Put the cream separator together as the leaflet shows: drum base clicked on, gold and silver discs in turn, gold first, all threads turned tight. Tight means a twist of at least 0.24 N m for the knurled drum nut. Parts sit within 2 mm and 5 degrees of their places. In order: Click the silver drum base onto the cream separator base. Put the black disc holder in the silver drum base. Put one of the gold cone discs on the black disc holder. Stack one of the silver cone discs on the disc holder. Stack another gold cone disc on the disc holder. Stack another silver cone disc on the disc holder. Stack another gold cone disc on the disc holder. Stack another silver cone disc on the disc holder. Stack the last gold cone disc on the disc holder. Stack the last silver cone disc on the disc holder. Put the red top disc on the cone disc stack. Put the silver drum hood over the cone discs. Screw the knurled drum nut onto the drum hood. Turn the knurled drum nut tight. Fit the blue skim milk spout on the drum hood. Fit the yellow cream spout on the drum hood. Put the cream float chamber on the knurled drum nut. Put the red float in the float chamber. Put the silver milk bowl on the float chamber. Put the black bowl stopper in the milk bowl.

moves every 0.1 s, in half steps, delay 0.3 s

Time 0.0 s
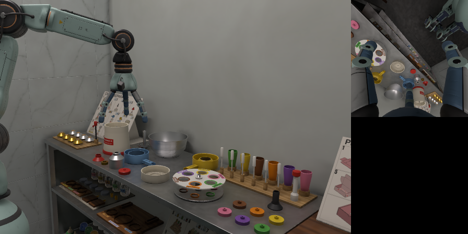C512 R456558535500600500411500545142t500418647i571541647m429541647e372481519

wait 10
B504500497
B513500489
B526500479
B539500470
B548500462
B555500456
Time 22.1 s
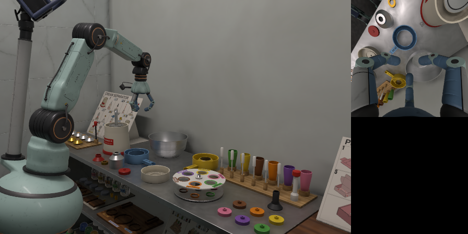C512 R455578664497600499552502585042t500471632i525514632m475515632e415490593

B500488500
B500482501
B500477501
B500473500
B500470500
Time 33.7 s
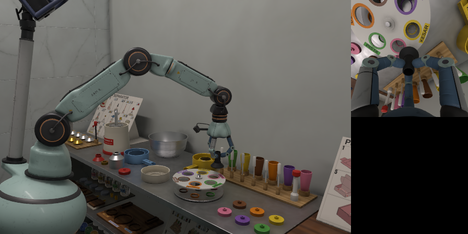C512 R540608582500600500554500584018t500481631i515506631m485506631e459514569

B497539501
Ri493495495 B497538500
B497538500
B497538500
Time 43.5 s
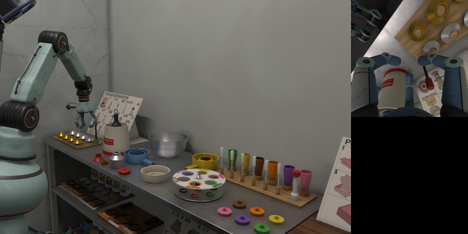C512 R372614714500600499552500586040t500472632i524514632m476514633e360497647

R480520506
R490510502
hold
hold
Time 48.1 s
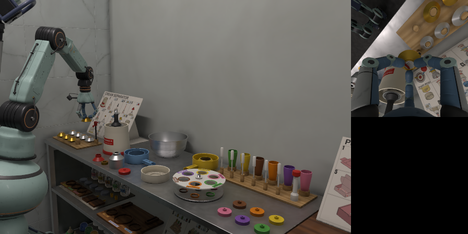C512 R378597713500600500549500587022t500480632i517509631m483509631e360492639

R584452468500496498500
R582452468
R582456468498498500500
R576466470
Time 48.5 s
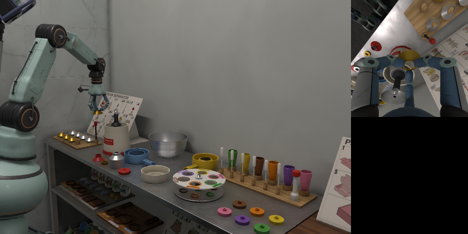C512 R398584705499600501547500588022t500480632i517509631m483509632e364489631

R568478472498498498500
R544500482
R520516492500498498500
R506516498
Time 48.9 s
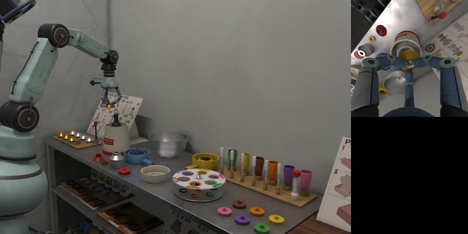C512 R415575698499600500545500589022t500480632i517509631m483509632e368490629

R502508500
hold
hold
Rt500505497i490497494m511496493
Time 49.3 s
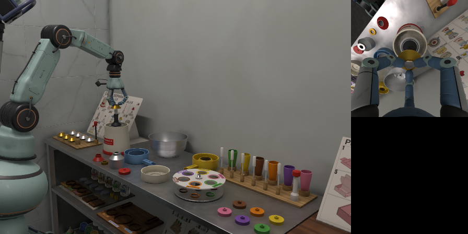C512 R420577696500600500544500590022t500480632i517509631m483509632e370491630

hold
R500502500
hold
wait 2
R500516502
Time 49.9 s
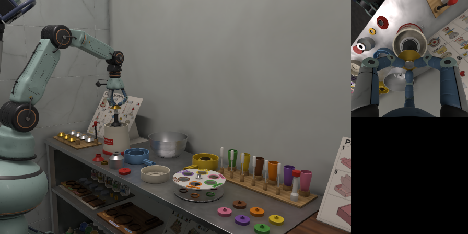C512 R420577696500600500544500590022t500480632i517509631m483509631e370491630

R500534504
R500550502
R500560500
R500562500
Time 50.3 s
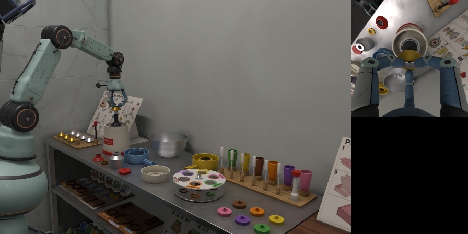C512 R420581697500600500544500590022t500480632i517509631m483509631e371491631

R500560500
R500546500
R500530500t500504498i492498496m508497495
R498514498t500501499i497499498m503499498
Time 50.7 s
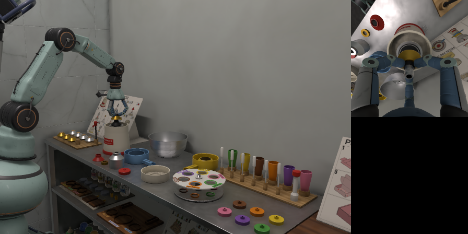C512 R420594697500600500544500590022t500480632i517509631m483509631e373494634

Rt500499500i501500500m499500500
Rt500496500i503502500m497502500
Rt500494500i505503500m495503500
hold
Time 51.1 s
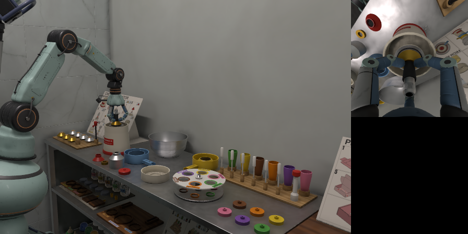C512 R420599697500600500544500590023t500480632i517509631m483509631e374495635

Ri503502501m497502501
Rt500499501
Ri501501501m499501501
hold
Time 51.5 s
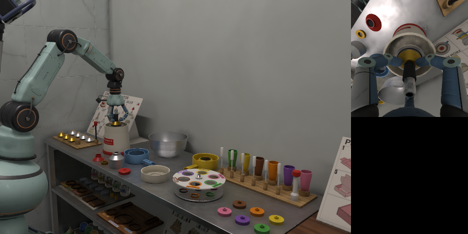C512 R420599697500600500544500590035t500474632i522512632m478512632e374495635

hold
R500484502
R500464502
R500438500
R498420502t500498500i502501500m498501500
R480420514
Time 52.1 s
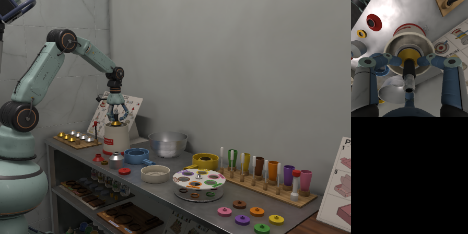C512 R420595697500600500544500590035t500474633i522513632m478513632e373494634

R460442530i502501500
R440480546
R426516556
R420532558
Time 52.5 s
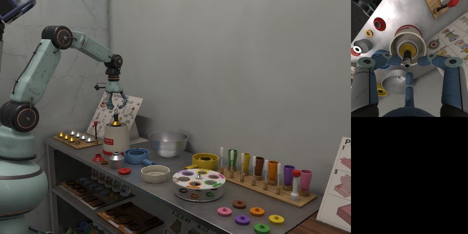C512 R416579700500600500544500590039t500472633i524514633m476514633e369491631

R420532558
R420532558
R422534558
R422540558
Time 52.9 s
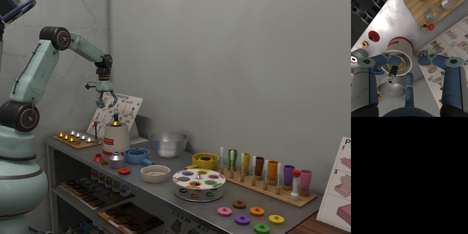C512 R398584713501600499544500590040t500472633i524514633m476514633e365493638

R426546556502500502500
R434560548
R446572540
R464586526
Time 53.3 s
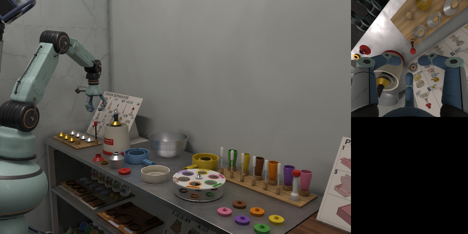C512 R383591724500600499544500590040t500472633i524514633m476514633e362496644

R482596512
R494592504
R500582500
R500562498
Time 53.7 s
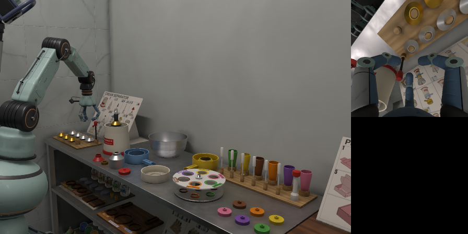C512 R373611731500600499544501590040t500472633i524514633m476514633e360506657

R500538500
R500520500
R502508500
R502502500
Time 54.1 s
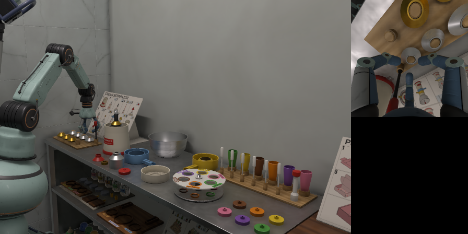C512 R373624731500600500544500590040t500472633i524514633m476514633e361511661

R500502500
hold
hold
hold
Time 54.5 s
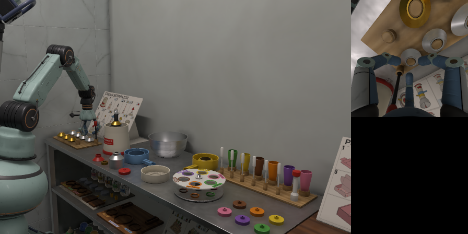C512 R373626731500600500544500590040t500472633i524514633m476514633e362512662

R506512502
R510526506
R506530506
R502522504
R500512500
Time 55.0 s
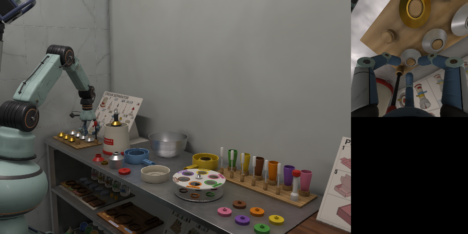C512 R374628732500600500544500590040t500472633i524514633m476514633e362514664

hold
hold
R500500500t500507500i495497500m505497500
Rt500513500i490494500m510494500
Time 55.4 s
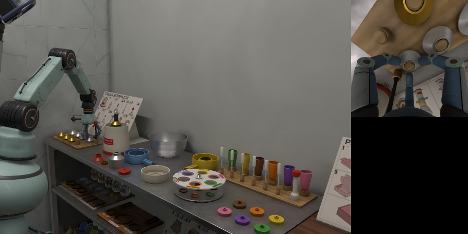C512 R374632732500600500544500590040t500472633i524514633m476514633e363516665

Rt500512500i490494500m510494500
Rt500498499i499500499m500500499
Rt500500497i496498496m504498496
Rt500499497
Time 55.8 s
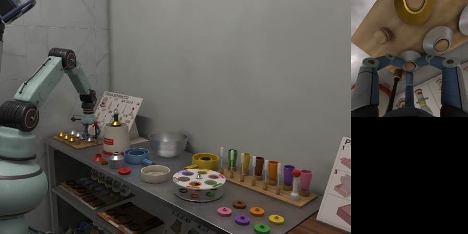C512 R374632732500600500544500590027t500480634i520511634m481511634e363516665

Rt500503499i495497498m505497498
hold
hold
hold
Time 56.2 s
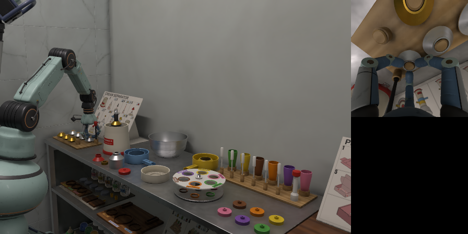C512 R374632732500600500544500590025t500479631i518510631m483510631e363516665

hold
R500502500
R500496500
R500484500
R500466500
R500438500t500503498i495498497m504498498
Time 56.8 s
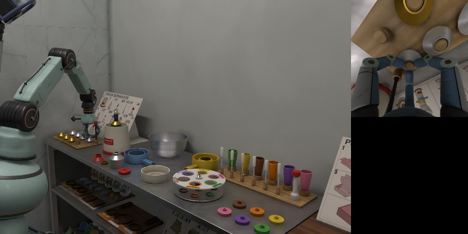C512 R374632732500600500544500590023t500480632i517509632m483509632e363515665

R500412500500502500500t500505498i494497497m505497497
R500402500i493496496m506496496
R500396500500502500500t500505497i492496496m507496496
R500396500498502500500t500506497i491495495m507495496
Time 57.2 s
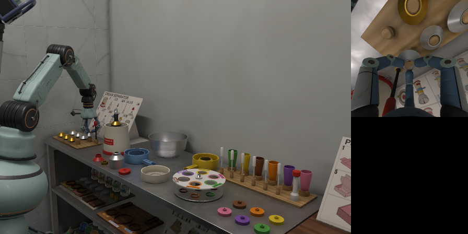C512 R374619732500600500545500589023t500480632i517509632m484509632e361509660

R502398500498504500500t500507496m508495495
R506398498i491495494m509494495
R514402488500502500500t500508495i490495493m509494494
R536420470500502500500
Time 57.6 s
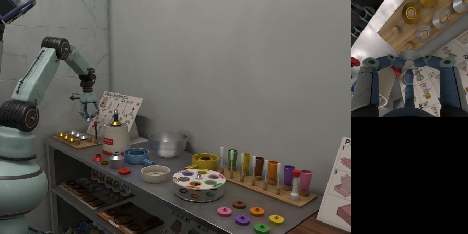C512 R374596732500600500547500588022t500481632i517509632m484509632e360502652

R560442454498504500500
R574468444
R580488438498502500500
R582498436500502500500
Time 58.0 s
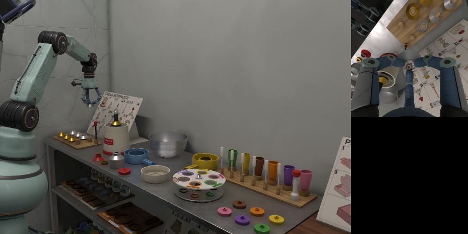C512 R380579728500600501548499588022t500481632i517509632m484509632e360497646

R582502434500502500500
R582502434
R580504438498502498500
R574504444498504498500
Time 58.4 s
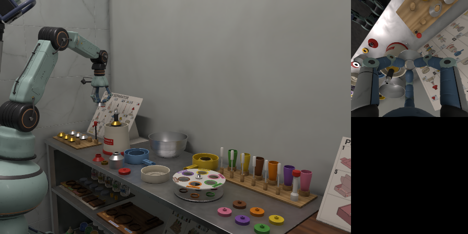C512 R400577712499600501550500587022t500481632i517509632m484509632e365492635

R560504452
R542502466
R526500480
R514500490
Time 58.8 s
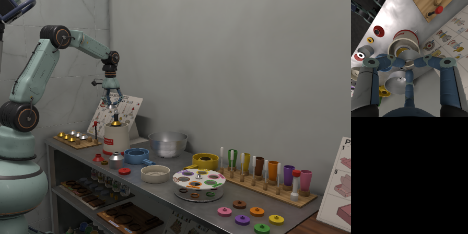C512 R416577700499600500551500586022t500481632i517509632m484509632e369491631

hold
hold
R500500500
hold
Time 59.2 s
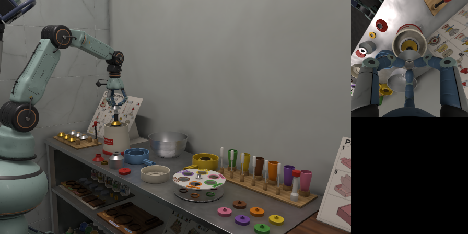C512 R420577697500600500551500586022t500481632i517509632m484509632e370491630

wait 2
R502516500
R502532502
R502548502
R500558500
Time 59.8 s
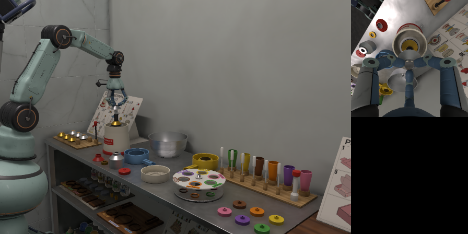C512 R420579697500600500551500586022t500481632i517509632m484509632e370491630

R500560498
R500558498
R500544500
R500526500t500506496i492496496m507494496
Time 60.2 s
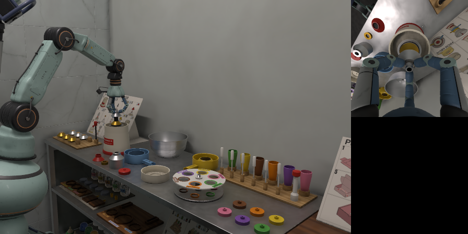C512 R420589697500600500551500586022t500481632i517509632m484509632e372493632

R498512500t500502499i497499499m502498499
Rt500499500i501501500m499501500
R500500500t500497500i503502500m497502500
Rt500494500i505503500m495503500
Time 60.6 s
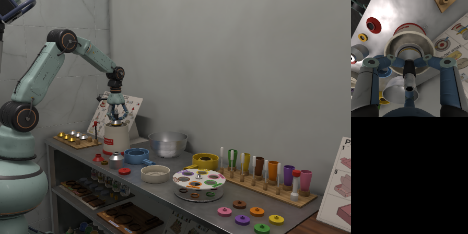C512 R420597697500600500551500586022t500481632i517509632m484509632e374495635

Ri505503500m495503500
hold
hold
Rt500499500
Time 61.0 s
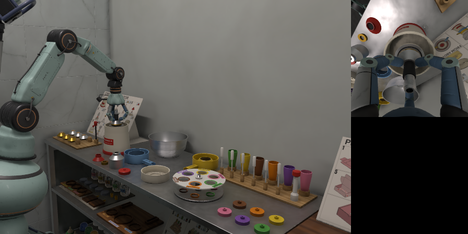C512 R420597697500600500551500586032t500475632i521512632m480512632e374495635

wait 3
R500484500
R500466500
R500438500
R496416502t500498500i502501500m498501500
